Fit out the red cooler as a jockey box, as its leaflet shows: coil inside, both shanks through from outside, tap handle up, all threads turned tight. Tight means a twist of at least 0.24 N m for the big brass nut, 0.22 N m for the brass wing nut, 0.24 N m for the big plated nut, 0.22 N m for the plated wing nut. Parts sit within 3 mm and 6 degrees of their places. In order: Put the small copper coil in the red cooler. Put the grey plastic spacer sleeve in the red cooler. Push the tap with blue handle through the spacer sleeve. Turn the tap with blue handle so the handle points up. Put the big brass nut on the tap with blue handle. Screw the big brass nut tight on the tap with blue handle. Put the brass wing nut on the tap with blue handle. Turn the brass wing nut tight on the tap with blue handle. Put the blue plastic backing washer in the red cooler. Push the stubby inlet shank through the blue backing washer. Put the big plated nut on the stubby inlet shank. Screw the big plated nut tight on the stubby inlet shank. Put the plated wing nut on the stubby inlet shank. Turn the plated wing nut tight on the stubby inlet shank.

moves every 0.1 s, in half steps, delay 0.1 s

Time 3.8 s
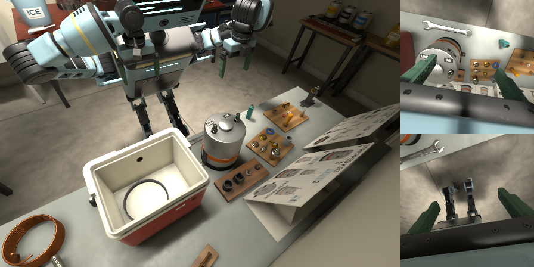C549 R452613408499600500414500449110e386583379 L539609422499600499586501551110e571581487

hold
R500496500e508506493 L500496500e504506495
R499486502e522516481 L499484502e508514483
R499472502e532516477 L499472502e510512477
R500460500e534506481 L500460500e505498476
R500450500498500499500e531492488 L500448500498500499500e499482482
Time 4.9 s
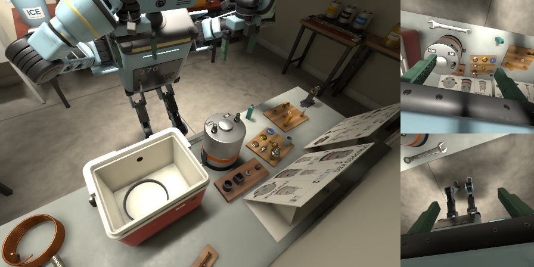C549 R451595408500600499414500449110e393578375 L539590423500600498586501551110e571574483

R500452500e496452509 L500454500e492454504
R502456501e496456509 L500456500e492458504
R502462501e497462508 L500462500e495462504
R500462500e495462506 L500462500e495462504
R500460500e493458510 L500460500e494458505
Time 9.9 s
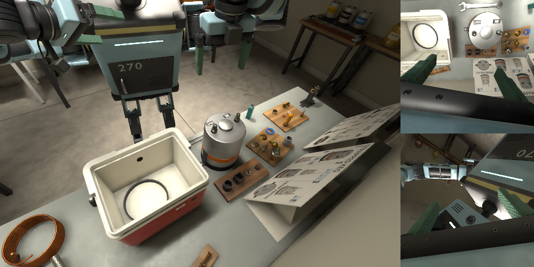C549 R446557382562528573431563534110e346572359 L518573368499600499595501532110e559554423

R512430397564544471500e464528515
R502436374566550472500e460526520
R490454353567554477500e463530520
R476472332569558481500e460530523
R459498317570560483500e461526526
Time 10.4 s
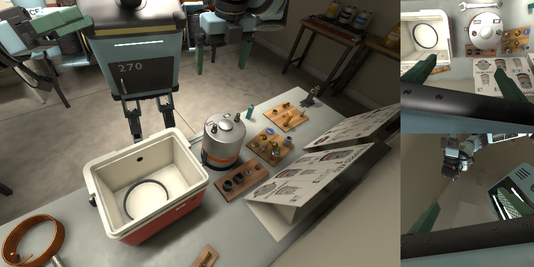C549 R447541350589473537474537589110e336579364 L518573368499600499595501532110e559554423

R442528307571562488500e462526527
R425558309573562492500e464524528
R417586321578558496500e467518528
R430602343584548501500
R457608370588536499500
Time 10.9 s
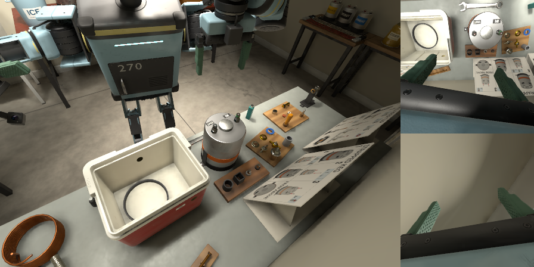C549 R429554300586467462528469591110e326585371 L518573368499600499595501532110e559554423

R483616400594528495500
R497624423594524495500e523506480
R502630447594524495500e523506480
R503640470594522498500e527504478
R499638492592522501500
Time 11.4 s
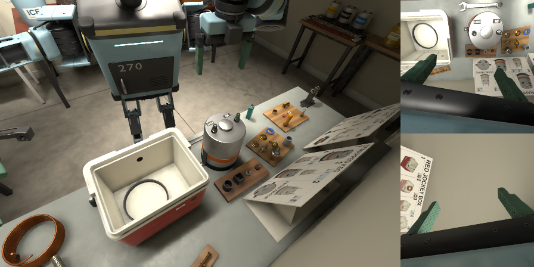C549 R425588278572513432542413527110e329587368 L518573368499600499595501532110e559554423

R500632513590520503500
R496626529586520505500
R488600536581524505500
R472570531572532507500
R456542522562540507500
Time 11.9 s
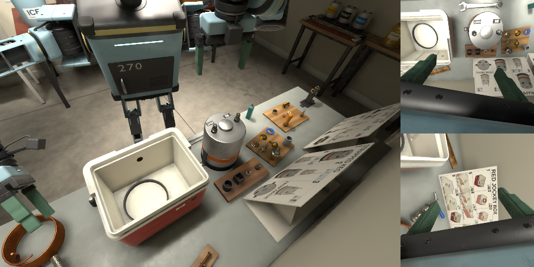C549 R423619283558565450540424448110e335588364 L518573368499600499595501532110e559554423

R446522515554546505500
R445512514548548506500
R445506516544548508500
R447502518540548510500
R448498519537548510500
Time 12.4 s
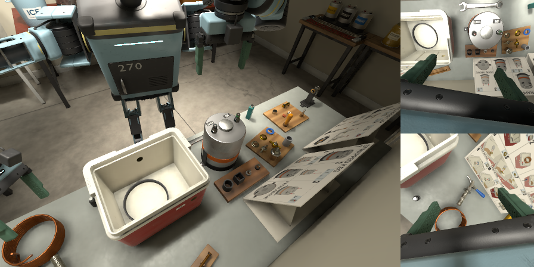C549 R408624288535587466510461409110e337584363 L518573368499600499595501532110e559554423

R452494521534546511500
R455492524529542512500
R458492523526540512500
R460490523524538511500
R466488522520534510500
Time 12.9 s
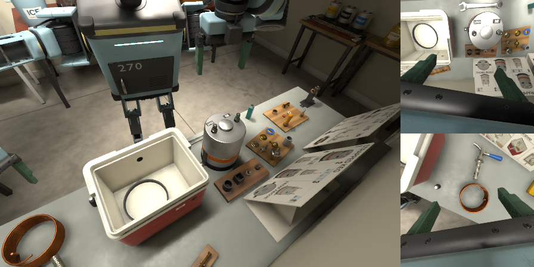C549 R396622294516597483473487405110e339580362 L518573368499600499595501532110e559554423

R467488520517532510500
R471486518516528509500
R477488518514524508500
R481490516511520508500
R483492512510518507500
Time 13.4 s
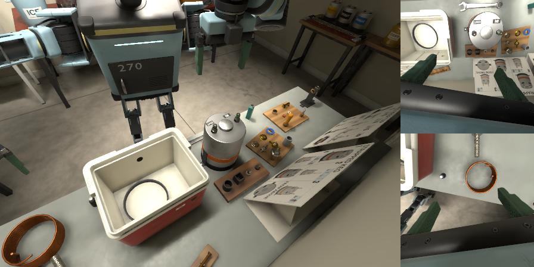C549 R388619300505600495449498414110e339577362 L518573368499600499595501532110e559554423

R487492510508514506500
R490494507505510504500
R494496505503506502500
hold
hold
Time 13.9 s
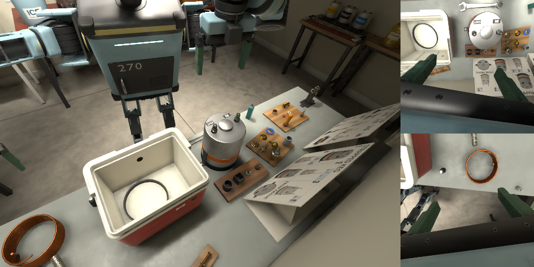C549 R386618302500600500440500420110e340576362 L518573368499600499595501532110e559554423

hold
R500524500500500500460
R500552500500500500460
R498584499500500500460
R500604497500500500464
R498614499
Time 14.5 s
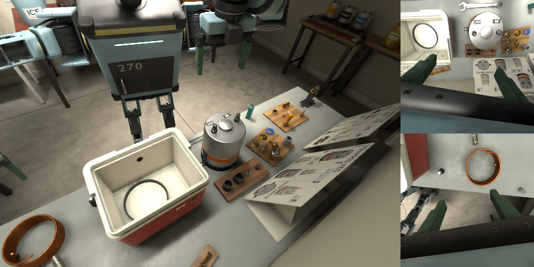C549 R386628302500600500440500420076e339580362 L518573368499600499595501532110e559554423

R500614500
R500612500e502536497
R501608498
R501588498
R500564500
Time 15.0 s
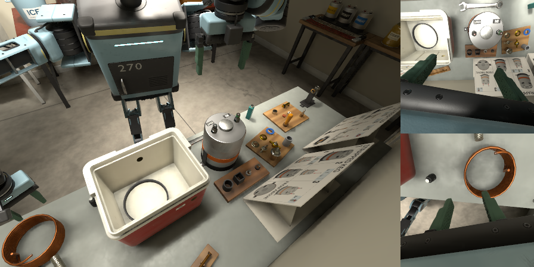C549 R385659302500600500440500420054e339592361 L518573368499600499595501532110e559554423

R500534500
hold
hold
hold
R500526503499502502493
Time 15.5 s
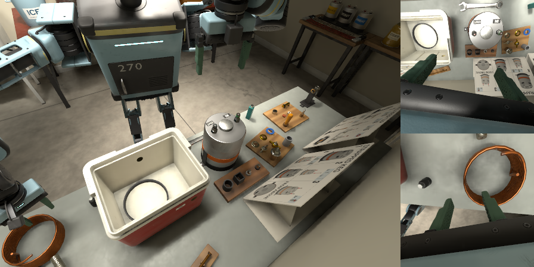C549 R385667302500600500440500420054e340595361 L518573368499600499595501532110e559554423

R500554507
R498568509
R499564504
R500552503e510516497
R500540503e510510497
